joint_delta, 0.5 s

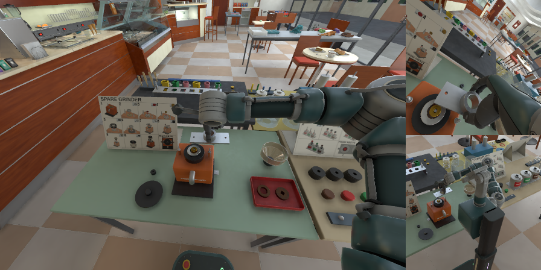R joints 105 27 -101 114 63 -82 95, 519 17 244, 0 0 -100, 100 -7 0, 44, tips 16 17 124, 24 75 125, 6 75 125, -10 42 56, -22 42 51. Torso joints 693. Base. Head 6 46. Camera 135 5 635, 69 7 -72, 10 -99 0

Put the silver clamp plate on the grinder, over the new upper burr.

R494398520499514439596485t502529493i499486497m500486496r500500500l500500500
